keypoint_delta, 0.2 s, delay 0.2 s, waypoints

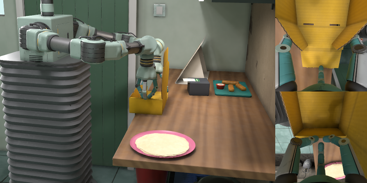R 47 469 1549, 1 100 7, 77 4 -64, 13, tips 0 -16 144, 13 7 143, -11 6 142. L 99 522 1852, -3 96 -29, -93 -14 -35, 142, tips 0 80 147, 71 -41 146, -74 -42 144. Base. Camera 558, 0 28 96, 100 -2 0

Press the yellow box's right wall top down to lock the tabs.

R500513499484499511516501486t500490504i510507505m491506504 L501508503505495496489499490t500499500i500500500m504502502 B500500500
